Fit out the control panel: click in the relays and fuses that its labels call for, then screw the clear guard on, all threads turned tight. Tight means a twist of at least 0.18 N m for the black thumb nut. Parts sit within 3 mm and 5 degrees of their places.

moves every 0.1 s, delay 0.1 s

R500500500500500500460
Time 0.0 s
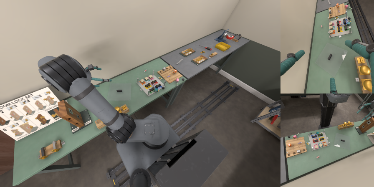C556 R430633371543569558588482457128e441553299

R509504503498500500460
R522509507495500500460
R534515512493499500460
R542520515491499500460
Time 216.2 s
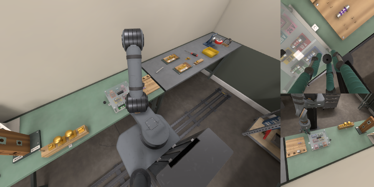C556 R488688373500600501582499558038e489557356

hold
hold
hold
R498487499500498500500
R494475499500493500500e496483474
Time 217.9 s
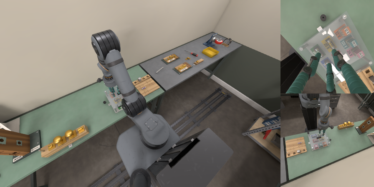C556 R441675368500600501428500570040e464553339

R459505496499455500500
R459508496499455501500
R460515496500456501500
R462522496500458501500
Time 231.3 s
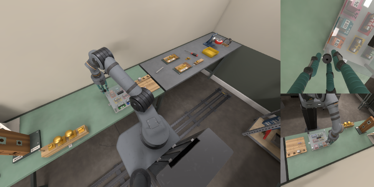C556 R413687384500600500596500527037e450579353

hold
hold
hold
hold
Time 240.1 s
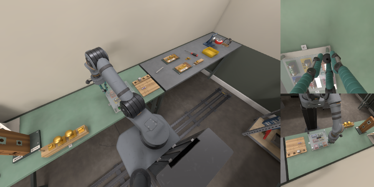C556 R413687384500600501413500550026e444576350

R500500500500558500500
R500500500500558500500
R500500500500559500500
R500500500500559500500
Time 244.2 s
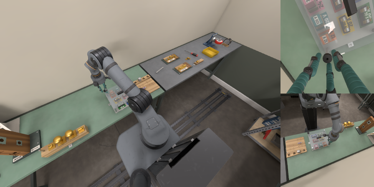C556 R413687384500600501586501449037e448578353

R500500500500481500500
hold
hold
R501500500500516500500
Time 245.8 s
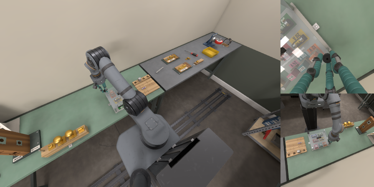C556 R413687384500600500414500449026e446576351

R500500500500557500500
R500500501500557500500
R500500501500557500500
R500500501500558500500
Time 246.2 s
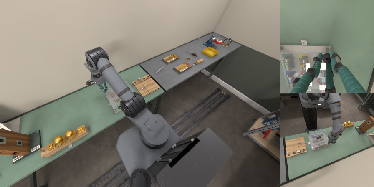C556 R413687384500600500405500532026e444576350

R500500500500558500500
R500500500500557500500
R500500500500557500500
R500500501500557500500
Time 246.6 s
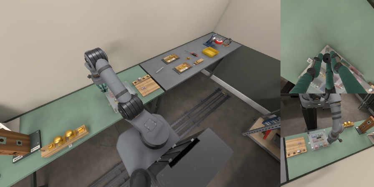C556 R413687384500600500464500593026e443577349

R500500501500557500500
R500500501500557500500
R500500500500557500500
R500500500500542500500
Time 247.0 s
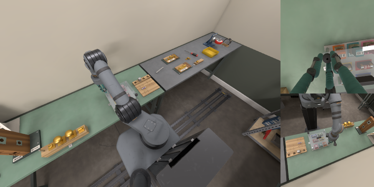C556 R413687384499600500548500588026e442577347

R500500500500519500500
hold
hold
R500500501500500500511
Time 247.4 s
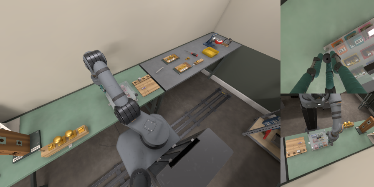C556 R413687384499600501570500571026e442578346

hold
hold
R500501499
R500501499500494499500
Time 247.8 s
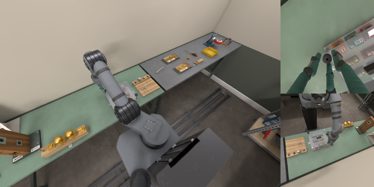C556 R413687384499600501571500571037e442578346

R500500499500473499500
R500500500499452500500
R501500500499443500500
R501500500500442500500
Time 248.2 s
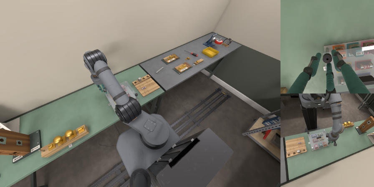C556 R413687384500600500528500596037e442578347

R500500500500442500500
R499500500499442500500
R500500500499442501500
R500500501499442501500
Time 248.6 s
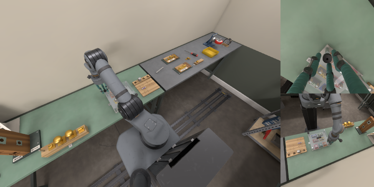C556 R413687384501600500443501582037e443577349

R500499500500442500500
R500500500500442500500
R500500500499442501500
R500500500499442501500
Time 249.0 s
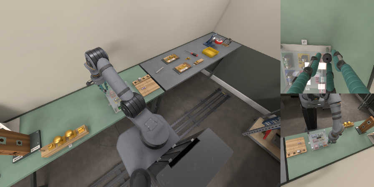C556 R413687384501600501400501508037e444577350

R500500500499442500500
R500500500500442500500
R500500500500442500500
R501500500499442500500
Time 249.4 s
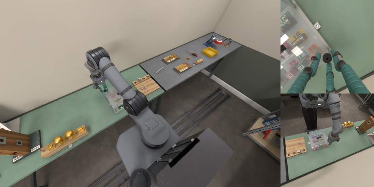C556 R413687384500600501431501428037e445577351

R500500500499442500500
R500500500499442500500
R500500500499442500500
R500500500499442501500
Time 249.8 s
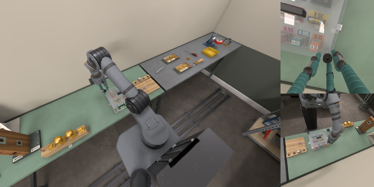C556 R413687384501600500512500401037e447578352

R500500500500442501500
R501500500500442500500
R500500500500442500500
R500501500499442500500
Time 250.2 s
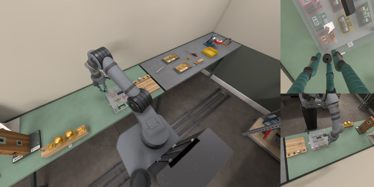C556 R413687384501600500585500447037e448578353

R500500500499442500500
R500500500500448500486
R500500500500469501500
hold
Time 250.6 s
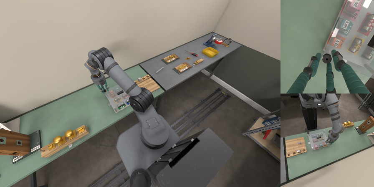C556 R413687384501600500597499523036e449579353

R500500500500499500500
hold
hold
R500500500
R500500500500500500506
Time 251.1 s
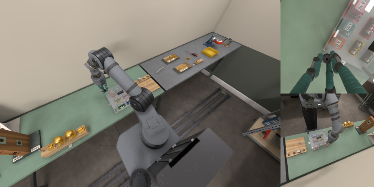C556 R413687384500600500596500526027e449579353

R500500500500505500500
R500500500500526500500
R500500500500546500500
R500500500500554500500
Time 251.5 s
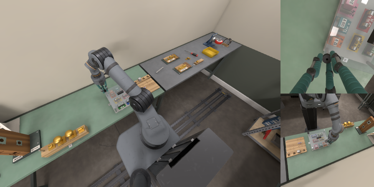C556 R413687384500600500600500500027e449579353

R500500500500556499500
R500500501500556499500
R500500501501556500500
R500500501501556500500
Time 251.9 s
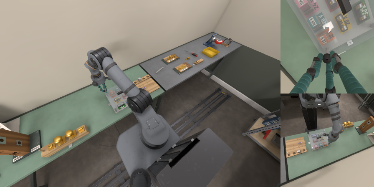C556 R413687384501600500566499425027e448578353

R501500501500556500500
R500500501500556500500
R501500501500556500500
R501500501500555499500
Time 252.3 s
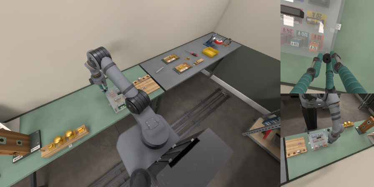C556 R413687384500600500487500401026e447577352

R501500501500555499500
R501500500501556499500
R501500500501556499500
R501500500501556500500
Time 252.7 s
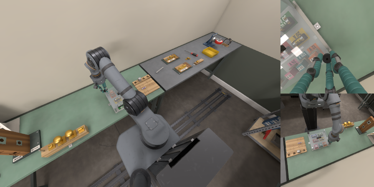C556 R413687384500600500417500444026e446577352

R501500500501556500500
R501500500500556499500
R501500500500556499500
R501500500500556499500
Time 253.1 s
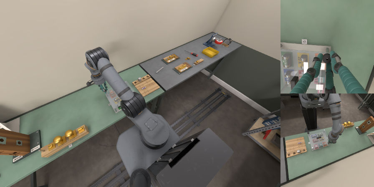C556 R413687384500600500403500526026e444577351

R500500500501556500500
R500500500501555499500
R500500500500553499500
R500500500500542500500
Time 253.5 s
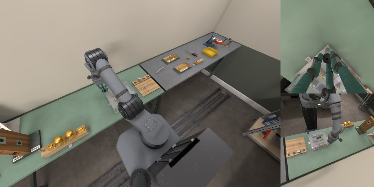C556 R413687384500600500455500589026e443577349

R500500500500531500500
R500500500500527499500
R500500500500527499500
R500500500501527500500
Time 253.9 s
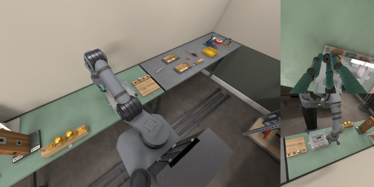C556 R413687384501600500502500600026e442578348

R500500500501524500500
R500500500500514500500
hold
hold
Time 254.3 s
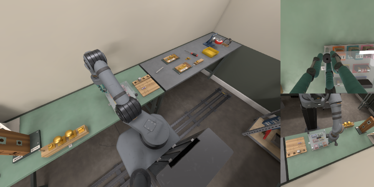C556 R413687384500600500528500596027e442578347

R500500501500509500492
R500500501500515500500
R500500500500511500500
R500500500500505500500
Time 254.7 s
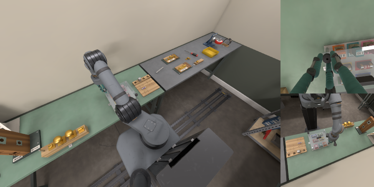C556 R413687384500600500540500592026e442578347

hold
hold
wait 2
R500500500500501500514
hold
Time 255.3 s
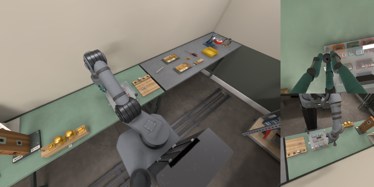C556 R413687384500600500542500591026e442578347

hold
hold
R500500500
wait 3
R500489500
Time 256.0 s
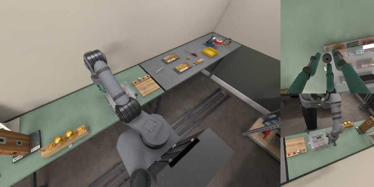C556 R413687384500600500542500591040e442578347

R500478500
R498472502503500502500
R496473505506500505530
R493475508509500508500
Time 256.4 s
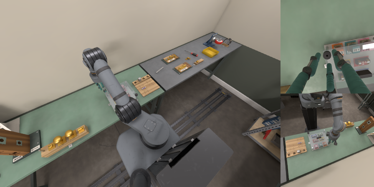C556 R413680385499600502542499591041e444573345

R492477510512500509500
R492478510513500510500e512477483
R492479509512501510500e512480486
R494483509509501508500
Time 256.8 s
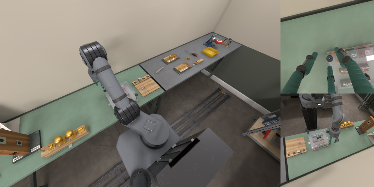C556 R409669389486597519543489590064e449562337

R496488506507500505500
R497494503504500503500
R499498501501500501500
R500500501
